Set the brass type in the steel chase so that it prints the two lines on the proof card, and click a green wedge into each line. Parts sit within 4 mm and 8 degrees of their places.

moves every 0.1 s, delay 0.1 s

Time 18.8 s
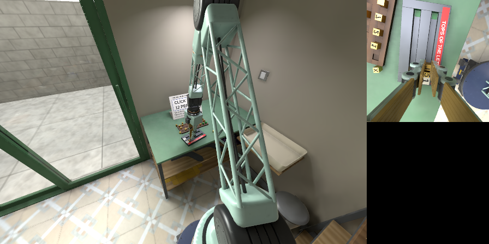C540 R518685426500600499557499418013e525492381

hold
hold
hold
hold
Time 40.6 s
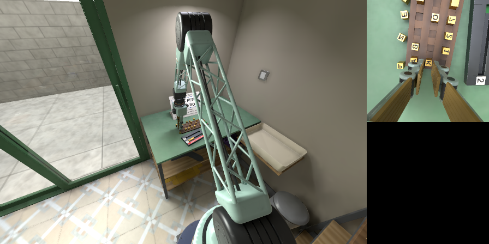C540 R492690459500600500544500410019e509510392

hold
hold
R500499500
R500495500
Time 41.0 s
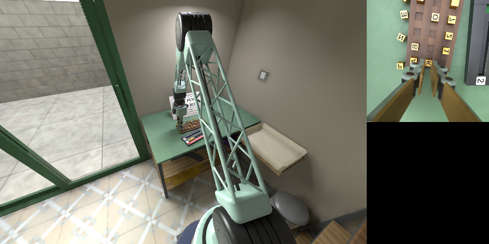C540 R492690459500600500544500410013e509510392

R500490500
R500484500
R501481500500501500500
R504485497499509500500
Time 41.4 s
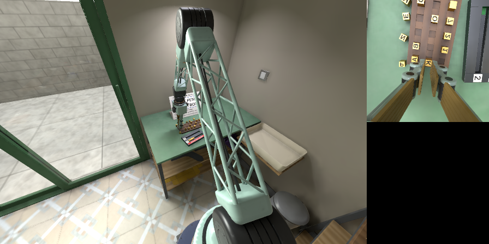C540 R492684459500600501544500410013e510507390

R508492494499519500500
R512495490500530500500
R516495487500537500500
R517497487499540500500
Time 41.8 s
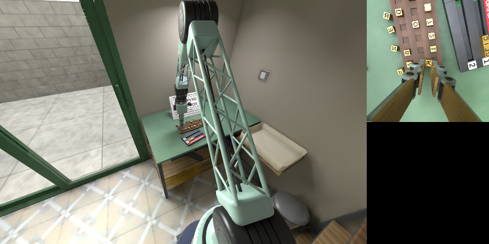C540 R498680456500600501502501400013e513501386

R516499487499540500500
R516499487499540500500
R517499487499541499500
R517500487499541499500
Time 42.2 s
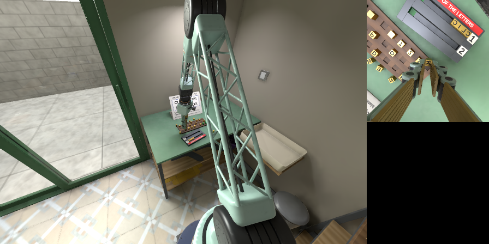C540 R505680450500600500442500418013e518498384

R516500487499541500500
R517500486499541500500
R517500486499542500500
R517500486499542499500
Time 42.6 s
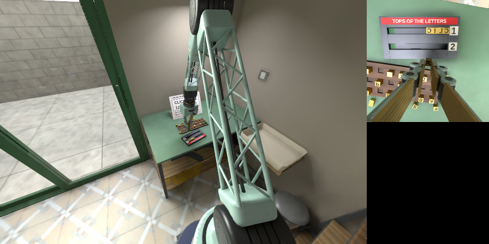C540 R512680444499600500408499462013e522495383

R517500486499542499500
R517500486499542499500
R518500486499543499500
R517502487500542500500
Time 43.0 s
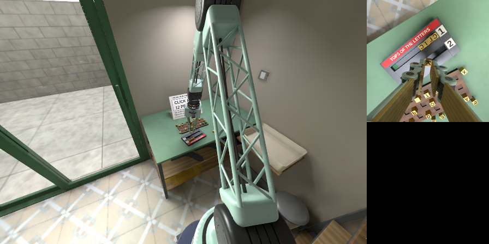C540 R519680438500600500404500527013e526493381

R516505487499541500500
R514506489499536499500
R511507491499527499500
R507508494500516499500
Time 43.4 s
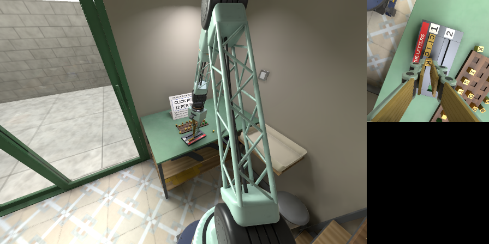C540 R526682433500600500435500576013e531492381

R503510498500506499500
R500508500
R500504500500500500500
hold
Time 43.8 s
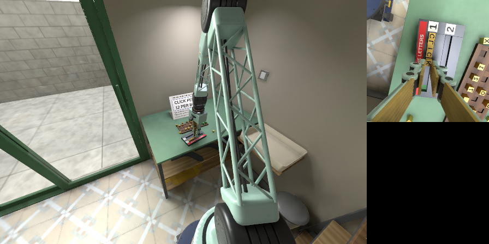C540 R527686432500600500442500582013e531494383

hold
hold
R500501500
R500503500
R500505500
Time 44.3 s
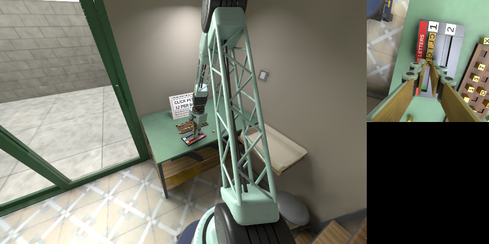C540 R527686432500600500442500582013e531494383

R500505501
R500505500
R499505500
R499504499
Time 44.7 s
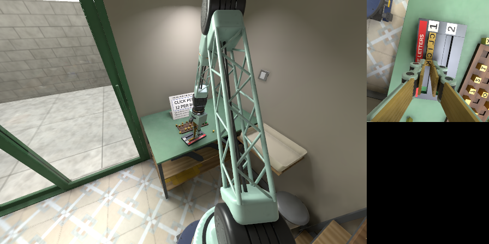C540 R527688432500600500442500582013e531496385

R498503499500501500510
R498502499500501500506
R499501499500500500500
hold
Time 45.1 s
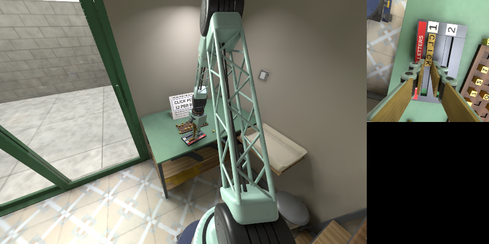C540 R527690432500600500443500582022e531497386

hold
hold
R500495500
R501490501500499500500
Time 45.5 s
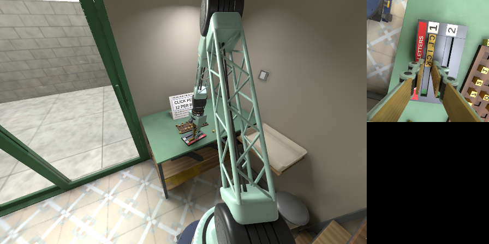C540 R526690431500600500443500582019e531496385

R510486505500494500500
R521487512500489500500
R534492518500482500500
R543496524500476500500
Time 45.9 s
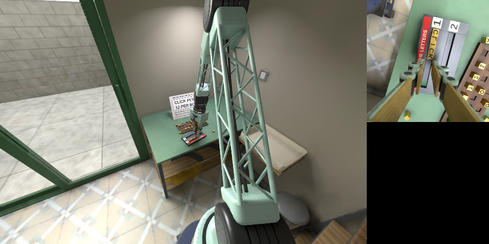C540 R531685434500600500436500577019e534494383

R551499528500472500500
R554500529500471500500
R552501528500472499500
R548502525501474499500
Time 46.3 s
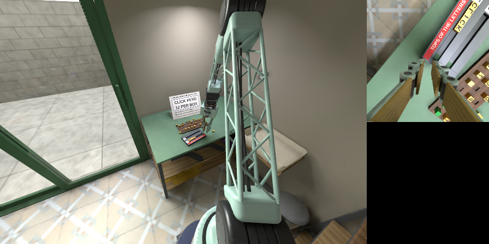C540 R552683446499600499410499544019e550497386

R537506520502480499500
R527508514502486498500
R513505507501492498500
R503502502501498498500
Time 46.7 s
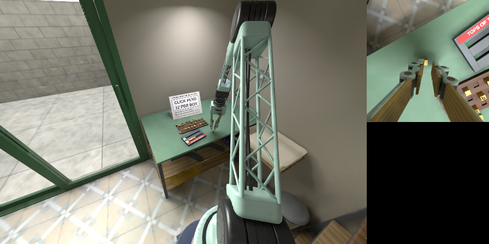C540 R569685455498600499401498514019e561503390

R499500500
hold
R500501500
R499505500
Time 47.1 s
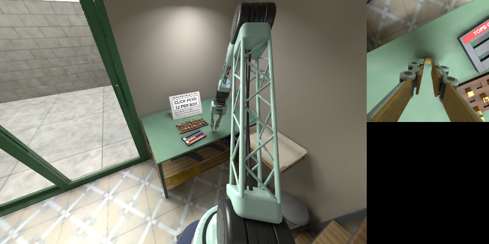C540 R570686455500600500401500512019e561504390

R499510500
R500512500
R500511500
R500508500
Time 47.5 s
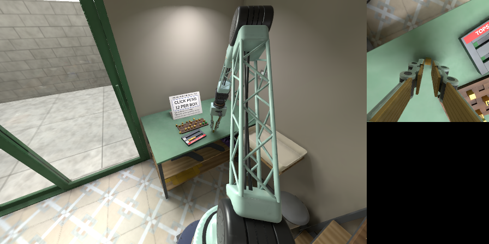C540 R570690455500600500401500512019e561507393

R500504500501500500481
hold
R500500500500500500500
hold
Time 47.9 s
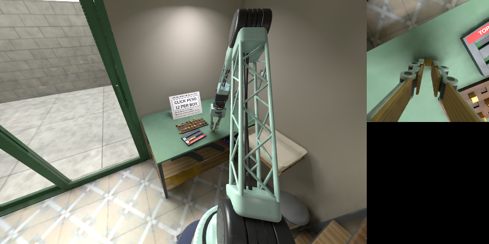C540 R570692455500600500401500512014e561507393

hold
hold
R500499500
R500495500
R500490499
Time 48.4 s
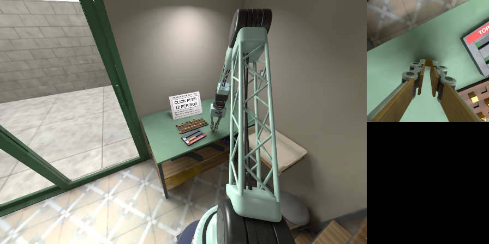C540 R570692455500600500401500512013e561507393

R500484499
R498481499500501500500
R491480496499505500500
R481482491499511500500
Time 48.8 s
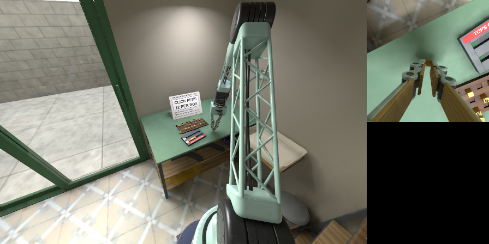C540 R570685455500600501401500513013e560503390

R469489484499518500500
R460495479500524500500
R453499476499528500500
R451499474499529501500
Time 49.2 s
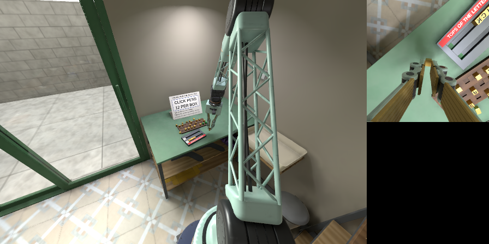C540 R557680449501600501408500539013e552496385

R453500475499528501500
R457502477499526502500
R466507482498520502500
R476511488499514502500
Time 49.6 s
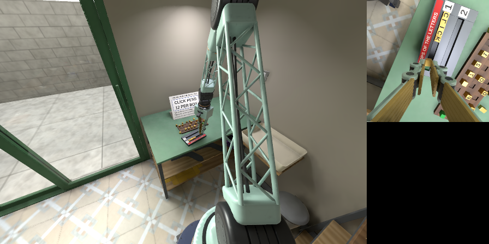C540 R537680438502600501432500574013e538491381

R488513493499507502500
R497511498
hold
R501502501
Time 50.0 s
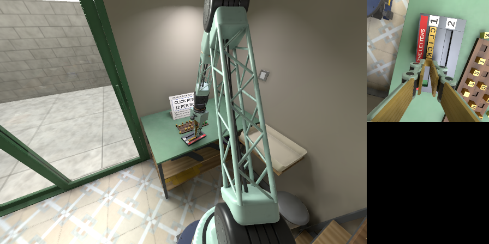C540 R530685434500600500442500582013e533494383

R500500500
hold
hold
R500502500
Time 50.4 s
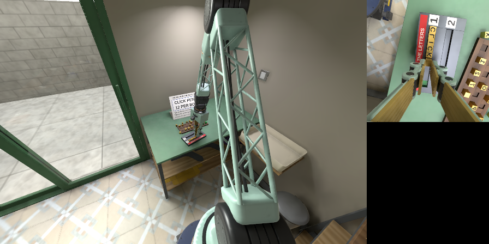C540 R530686434500600500442500582013e534494384

R500504500
R500505500
R500505500
R499505500
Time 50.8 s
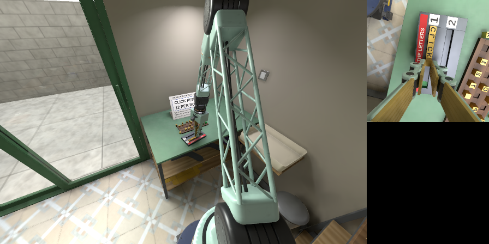C540 R530688434500600500442500582013e534496385

R499505499
R498504499
R498503499500501500510
R499501499500501500506
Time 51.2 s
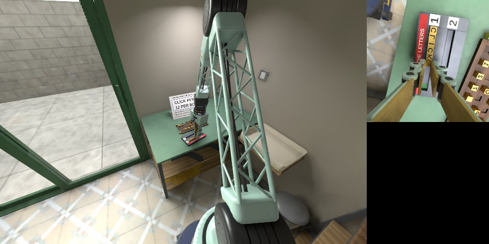C540 R529689434500600500442500582013e533497386

R499500500500500500500
R500500500
hold
hold
